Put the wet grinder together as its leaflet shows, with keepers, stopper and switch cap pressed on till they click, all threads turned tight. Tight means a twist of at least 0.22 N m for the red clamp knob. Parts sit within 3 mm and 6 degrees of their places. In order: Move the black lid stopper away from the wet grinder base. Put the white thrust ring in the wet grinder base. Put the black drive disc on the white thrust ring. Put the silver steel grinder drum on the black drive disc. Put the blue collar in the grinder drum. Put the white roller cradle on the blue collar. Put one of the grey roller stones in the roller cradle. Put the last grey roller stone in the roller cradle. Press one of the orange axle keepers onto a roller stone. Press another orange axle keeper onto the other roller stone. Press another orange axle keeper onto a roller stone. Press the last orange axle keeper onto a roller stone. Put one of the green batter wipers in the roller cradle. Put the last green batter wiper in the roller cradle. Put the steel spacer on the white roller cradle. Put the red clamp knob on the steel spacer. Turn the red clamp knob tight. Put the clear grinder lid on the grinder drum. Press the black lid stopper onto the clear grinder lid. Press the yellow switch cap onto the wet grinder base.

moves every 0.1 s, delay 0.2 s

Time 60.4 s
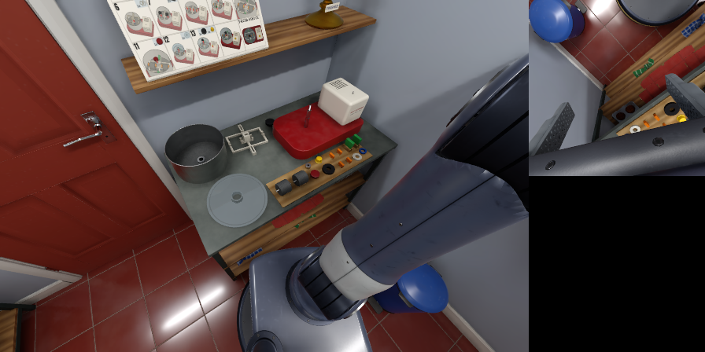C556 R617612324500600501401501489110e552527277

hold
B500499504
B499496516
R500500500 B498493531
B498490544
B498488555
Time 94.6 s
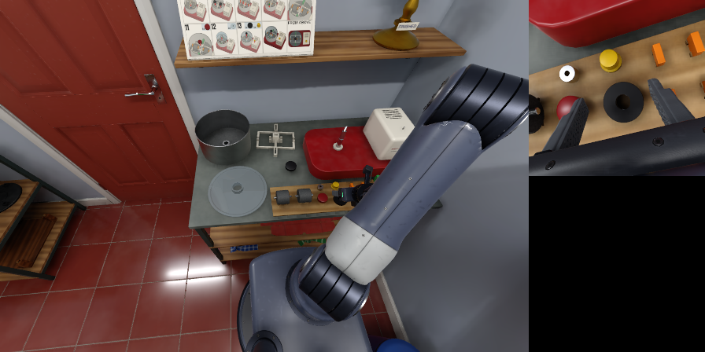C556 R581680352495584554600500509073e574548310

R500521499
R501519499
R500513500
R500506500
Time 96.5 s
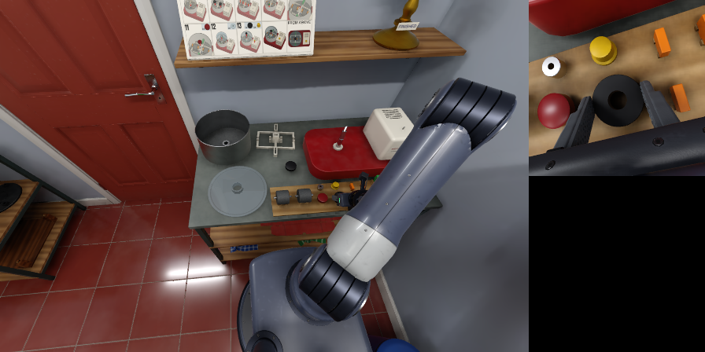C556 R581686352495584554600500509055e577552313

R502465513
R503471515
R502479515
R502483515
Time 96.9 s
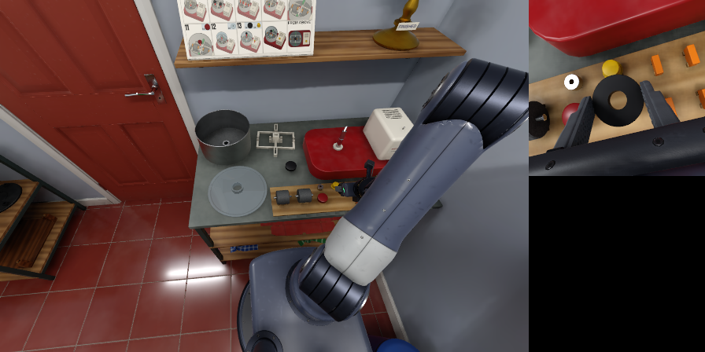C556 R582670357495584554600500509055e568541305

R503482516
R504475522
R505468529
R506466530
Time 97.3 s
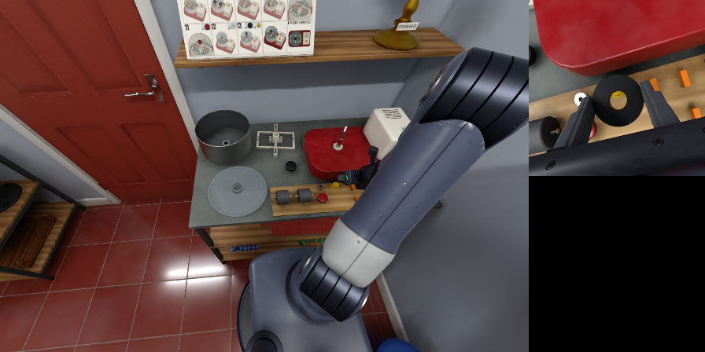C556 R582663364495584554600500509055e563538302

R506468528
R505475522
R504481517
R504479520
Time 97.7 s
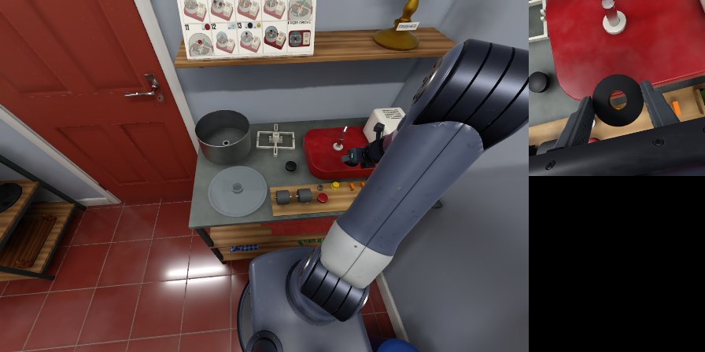C556 R585648377495584554600500509055e558535299

R504476525
R504476533
R503478539
R500486534
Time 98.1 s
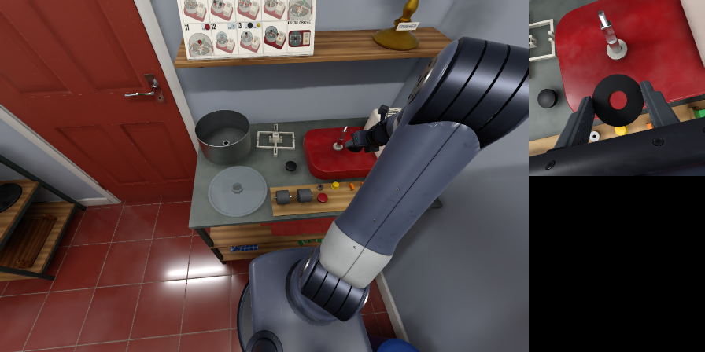C556 R587638389495584554600500509055e557536301

R498493526
R498498520
R498500518
R497504522
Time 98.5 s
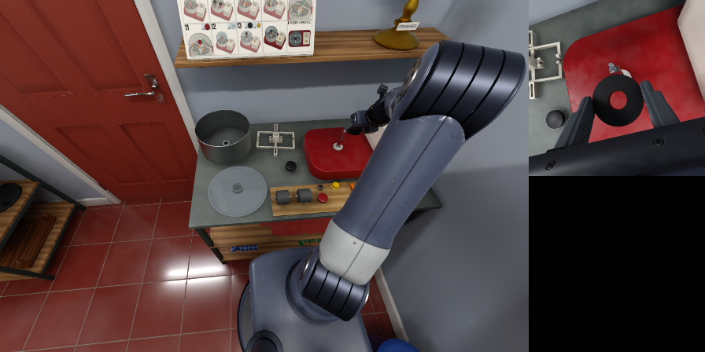C556 R587634400494584554600501509055e557539307

R496508526
R497515518
R499519506
R499518500
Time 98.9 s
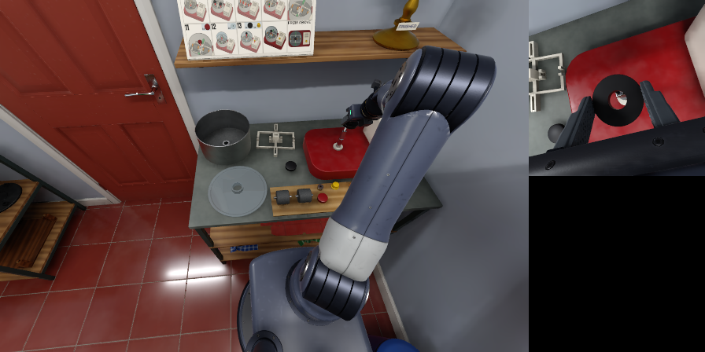C556 R585637410494584554600501509055e559544314

R499514499
R500507499
hold
hold
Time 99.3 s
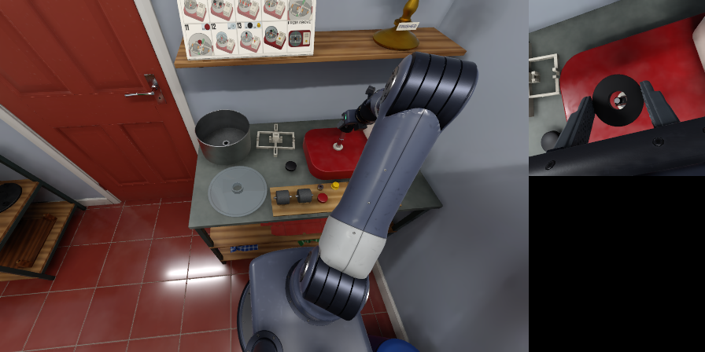C556 R585645411494584554600501509055e560547317

hold
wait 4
R499503498500500499500
R499508498499500499500
R500513499
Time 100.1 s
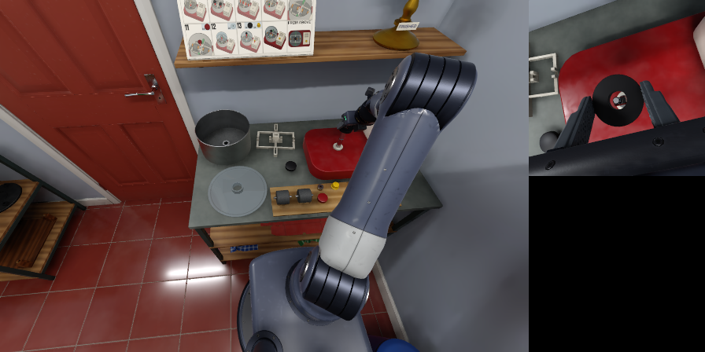C556 R585646411495584554600500509055e560547317

R500516499
R500518499
R500517499
R500514499
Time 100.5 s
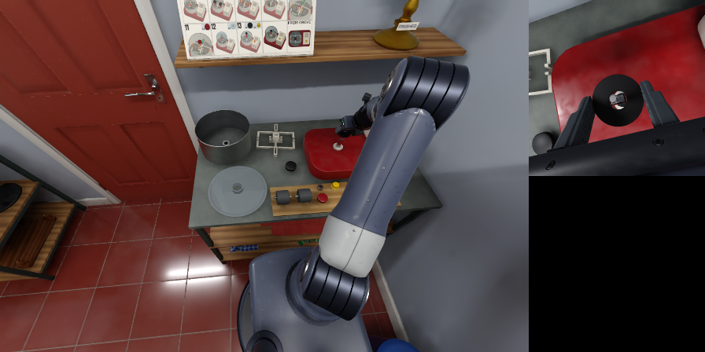C556 R585652411495584553600500509055e561549320

R500509499
R500505499
hold
hold
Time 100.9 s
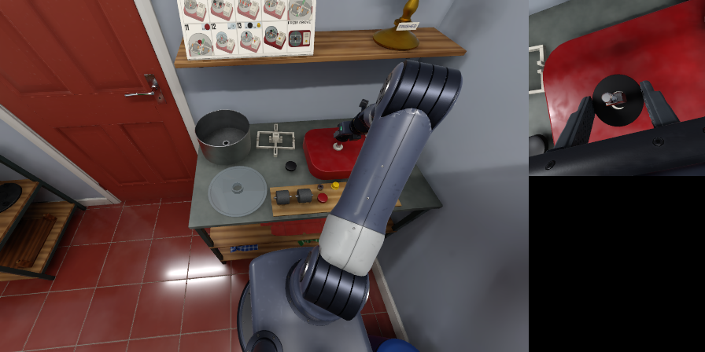C556 R585657411495584554600500509055e562552322

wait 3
R500501500
R500503500
R500504499
R500504499
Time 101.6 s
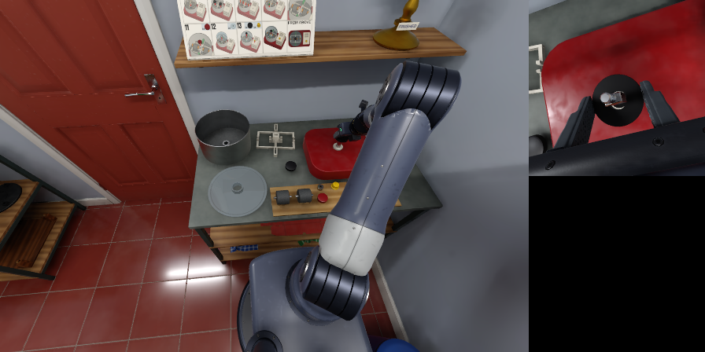C556 R585658411495584553600500509055e562552323

R500505499
R500505499
R500504499
R500504499
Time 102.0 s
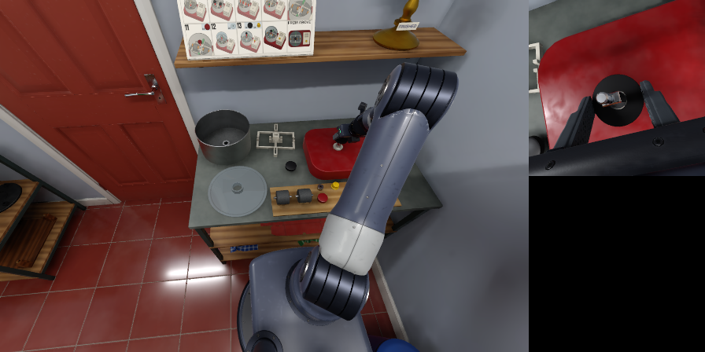C556 R585660411495584554600500509055e562553324

R500505499
R500504499
R500504499
R500504499
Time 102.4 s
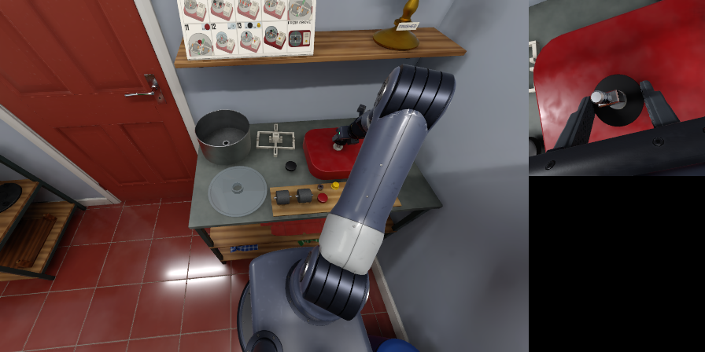C556 R585663411495584554600500509055e563554325

R500505499
R500504499
R500504499
R500504499
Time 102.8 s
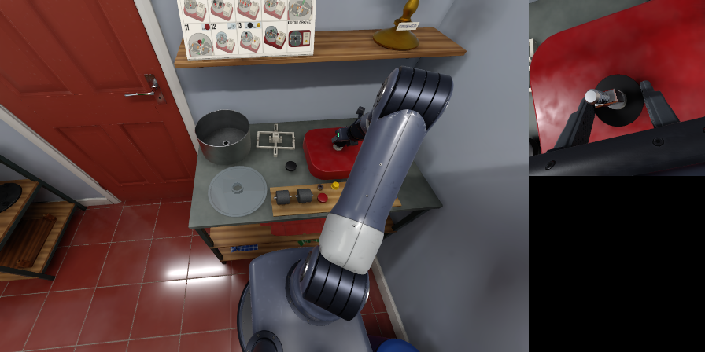C556 R585665411495584553600500509055e563556326

R500505499
R500505499
R500504499
R500504499
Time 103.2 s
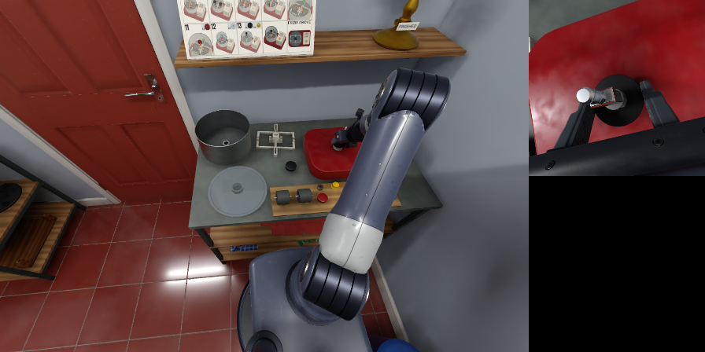C556 R585667411495584554600500509055e564557327

R500504499
R500504499
R500504499
R500505499
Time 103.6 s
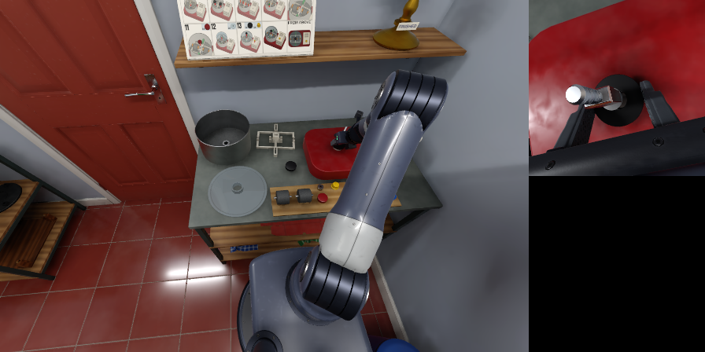C556 R585670411495584553600500509055e564558328

R500503499
hold
hold
R500499499
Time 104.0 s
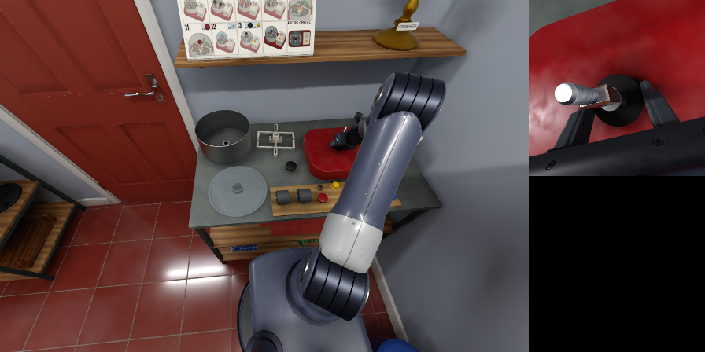C556 R585671411495584554600500509055e565559328

hold
hold
hold
R500499500500500500511
hold
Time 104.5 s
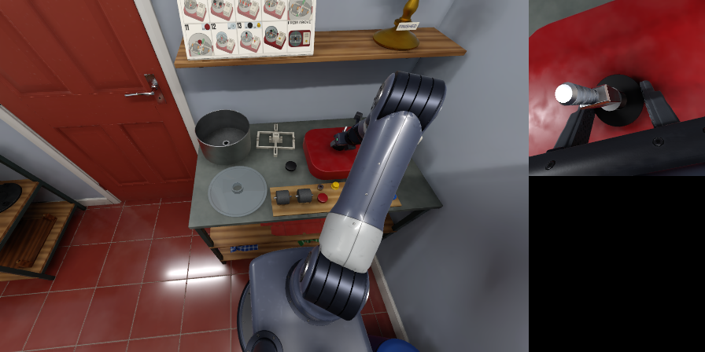C556 R585671411495584553600500509055e564559328

hold
hold
R500498497
R500494494
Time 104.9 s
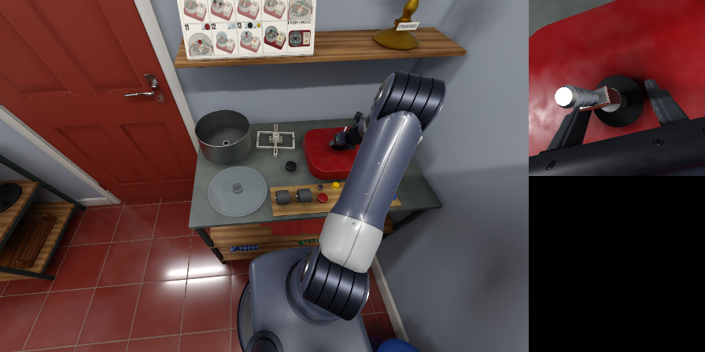C556 R585671411495584553600500509066e564559328

R501487490
R501480486
R500476484500499499500
R496475483500495497500
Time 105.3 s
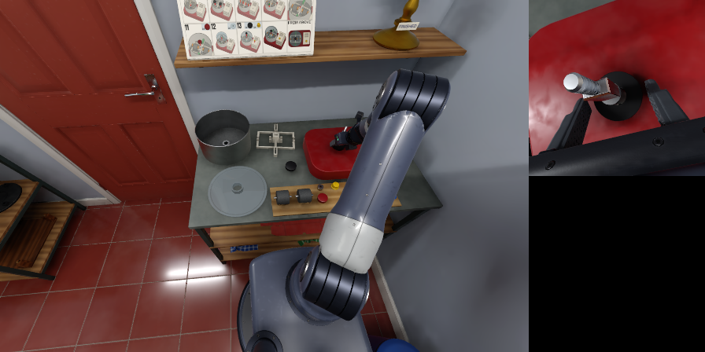C556 R586667408495584554600500509066e564554324

R489477484499488493500
R479481486498479487500
R471486490498471483468
R466490493497466481500
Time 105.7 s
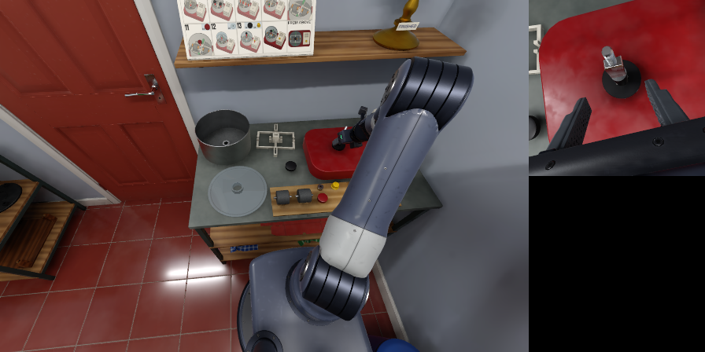C556 R581656401496585552596489527066e559546317

R465494495497465481500
R466497496497467482500
R469499497497469484500
R471499498498470486500
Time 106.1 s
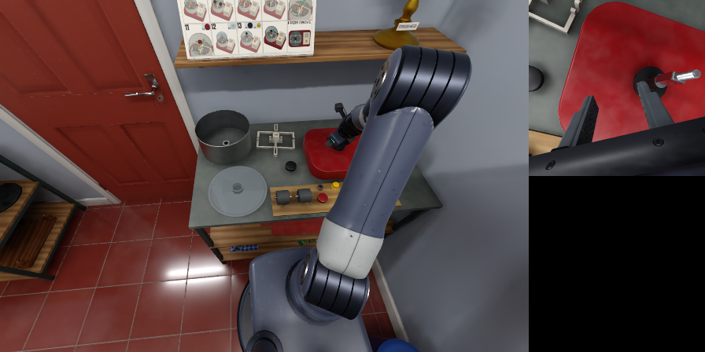C556 R568653399496588547568469566040e551542315

R472500498498471486500
R468500498497468485500
R466500499497465485500
R465499499497463485500
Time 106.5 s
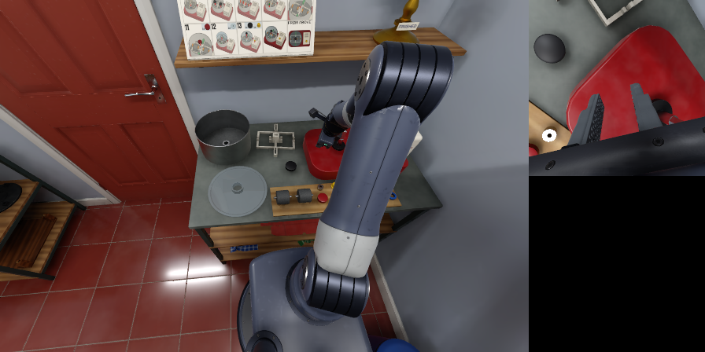C556 R554653398497591541523461589034e544541315

R465499498497463486500
R464500498496462486500
R465500498496462486500
R465500499497462487500
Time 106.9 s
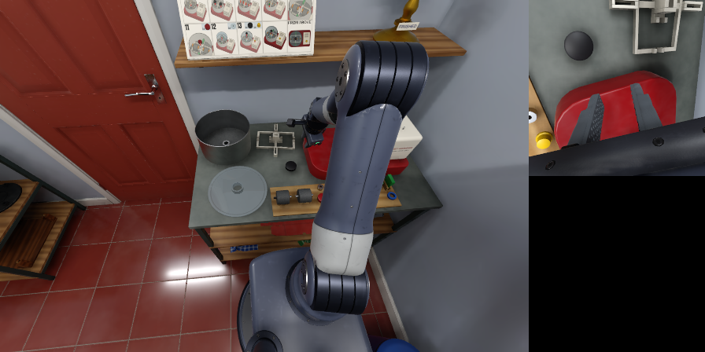C556 R539653398497594535462467587034e537541316

R466500499497463489500
R465501498496462489500
R465500499496461489500
R466499499496461490500
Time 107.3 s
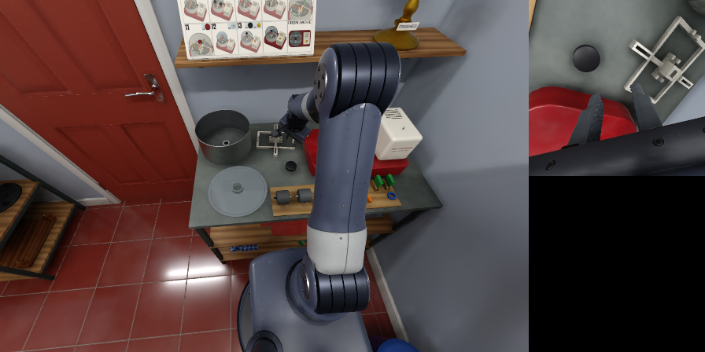C556 R523654397498596528416483551034e529543318

R465500499496461491500
R465500499496461492500
R465499500496461493500
R466499500496461493500
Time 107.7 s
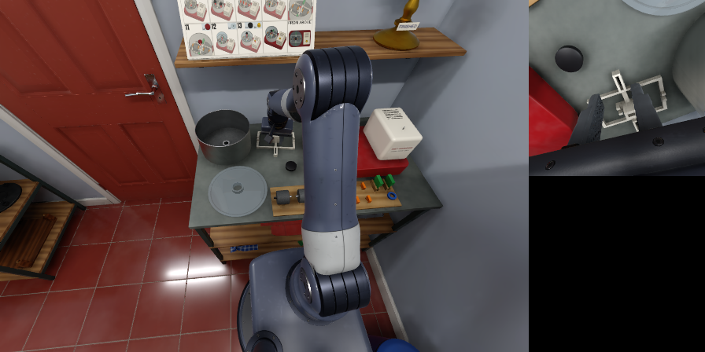C556 R507654397499598521400500494034e522546320

R466499500496461493500
R466500500496461494500
R465500500496459495500
R465499500496460496500
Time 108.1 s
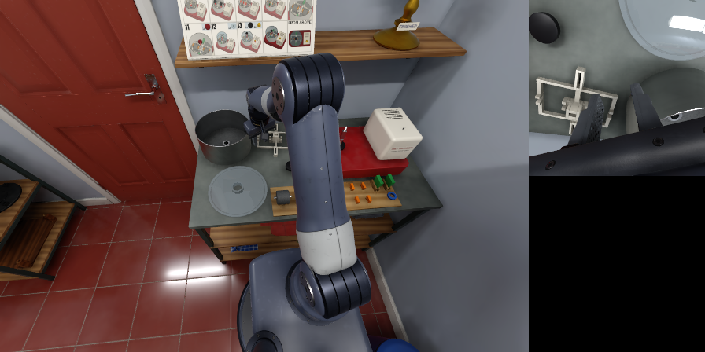C556 R490654397499599513427508433034e514550323

R465499500495460497500
R466499500495460497500
R467500500496461498500
R469501500496464499500
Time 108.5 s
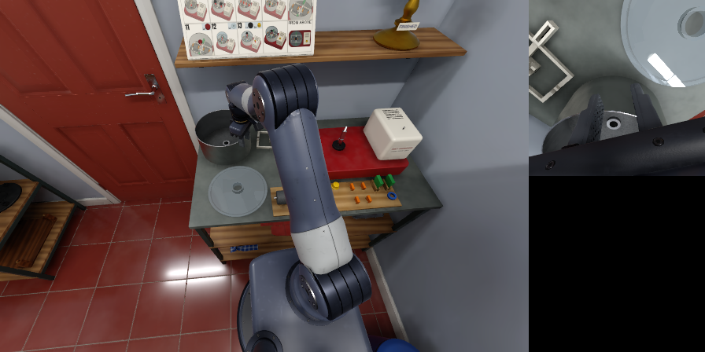C556 R474654398500600505480505402034e506557326

R475501500497470500500
R483502500498480500500
R491502500499489500500
R497500500500495500500
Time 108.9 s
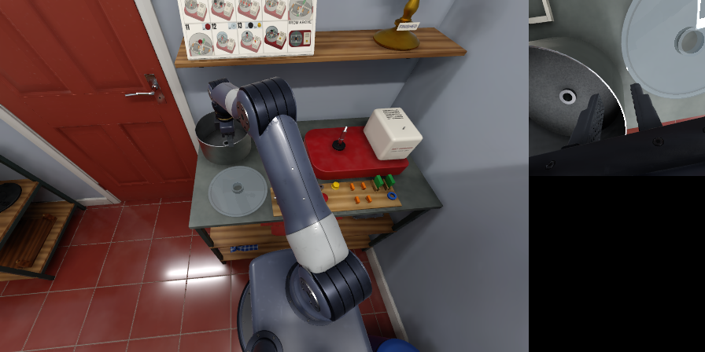C556 R463654398500600501522501403034e500564329

R500499499
hold
hold
hold
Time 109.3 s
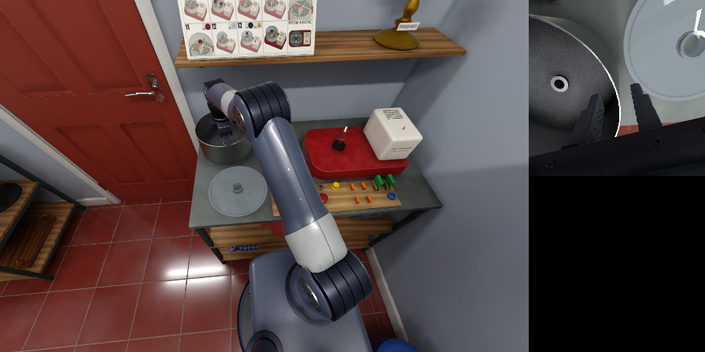C556 R461655398500600500529500404034e499565329

hold
R503499499
hold
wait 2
R499504500
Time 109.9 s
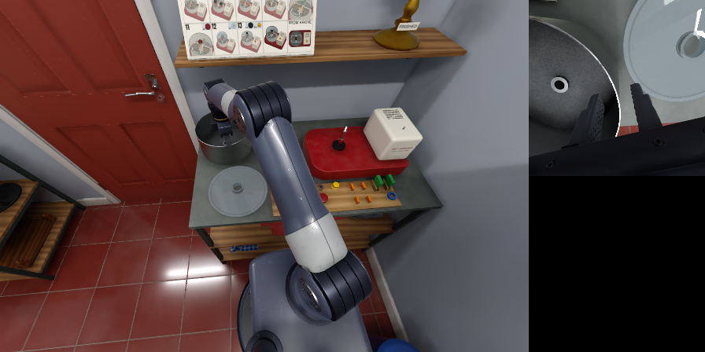C556 R462655398500600500529500404034e499564329

R497509501
R497517501
R498523501
R500528500
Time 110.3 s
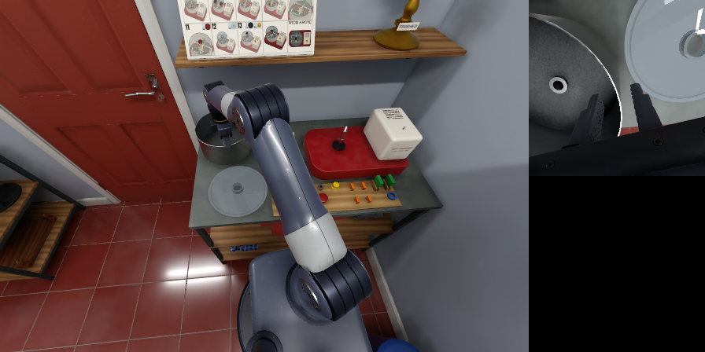C556 R461660399500600500529500404034e498567331

R501529500
R501527499
R501526498
R501520499
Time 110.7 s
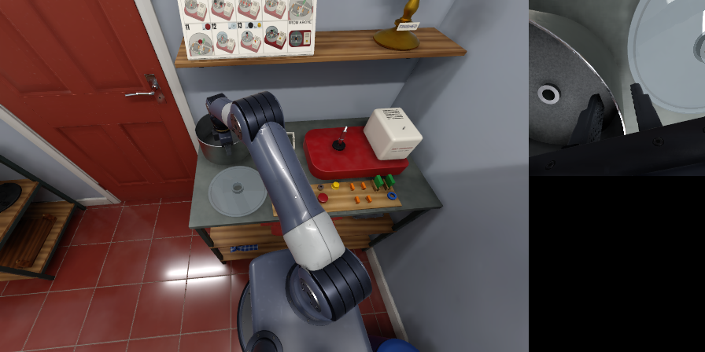C556 R460672399500600500529500404034e496574334

R501513499
R501505499
hold
hold
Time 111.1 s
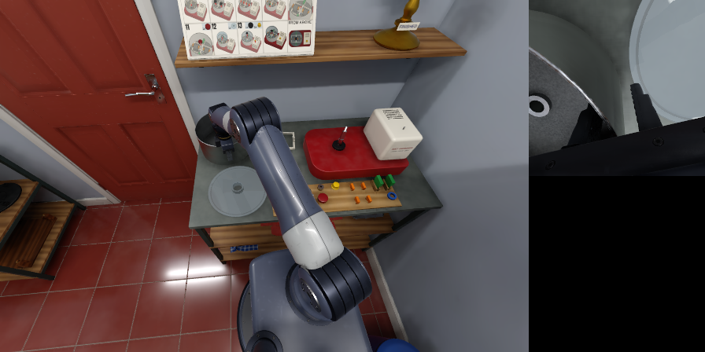C556 R460679399500600500529500404034e495577335

R501499500499500500466
hold
hold
hold
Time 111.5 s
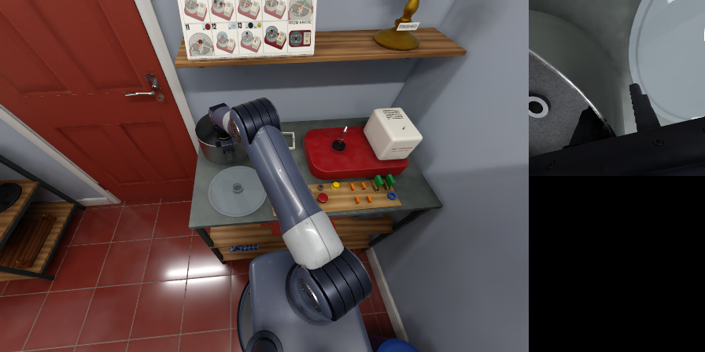C556 R460679399501600499529499404019e495578336

hold
R501499500501500501500
hold
hold
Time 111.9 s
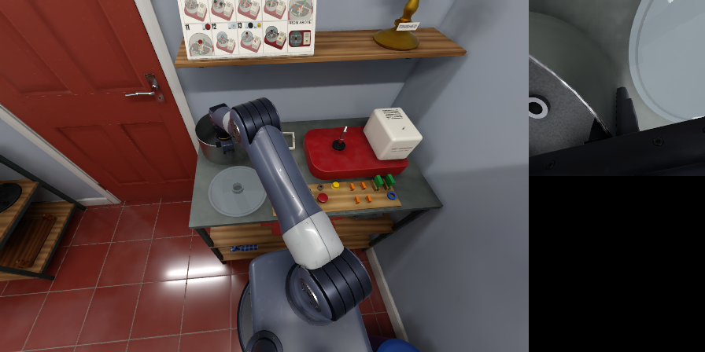C556 R460679399500600501528501404004e495577335

hold
hold
R500493499
R500487499
R500477499
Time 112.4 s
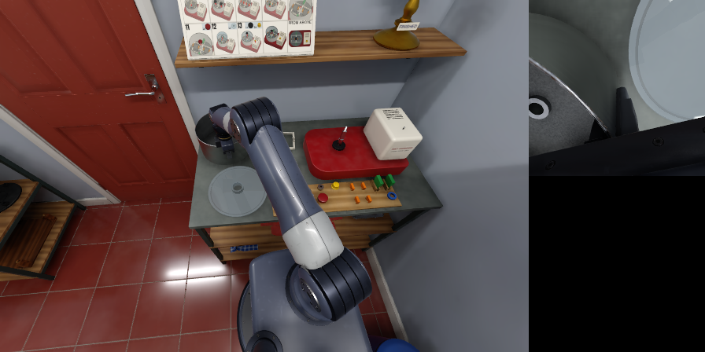C556 R461679399500600500527500404003e495577335

R500472500
R498472503
R498476506
R499477505
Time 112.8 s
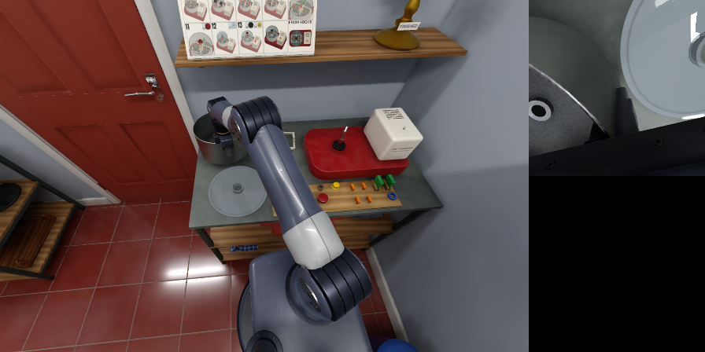C556 R461672397502600493529492405005e496576334

hold
hold
hold
hold
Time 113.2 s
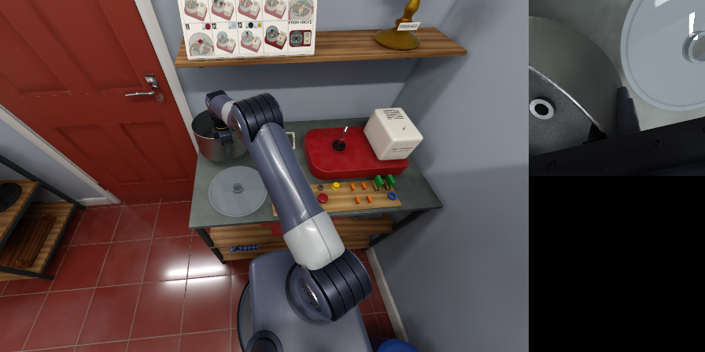C556 R461668398502600494529494404004e497574334

R500492503509500503500
R500490503511500504500
R500486503
R504481501
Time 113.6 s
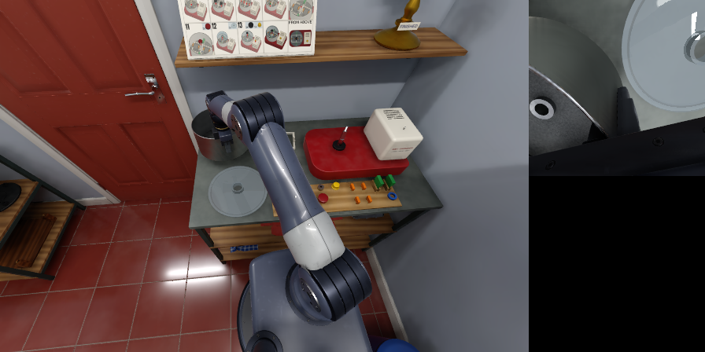C556 R461667398501600497529496404007e497572333

R514478500509500503500
R523476498509501503500
R529475496
R532474495
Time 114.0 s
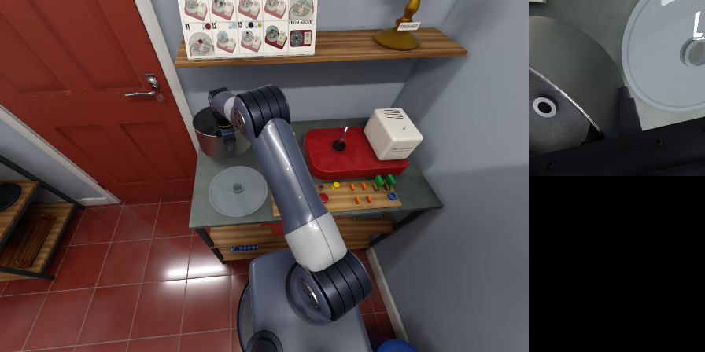C556 R468660396500600499528499404008e501565330

R535474495507501503500
R535474495
R537473495507501502500
R538473494507501502500
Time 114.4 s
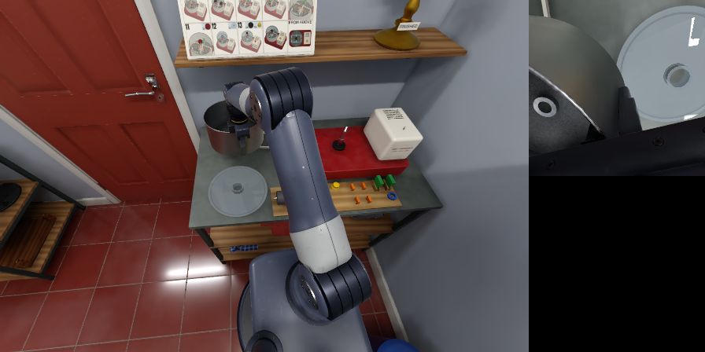C556 R482653393500600499528499404008e510554325

R539473494
R539473494507501502500
R540473494507502502500
R540473494
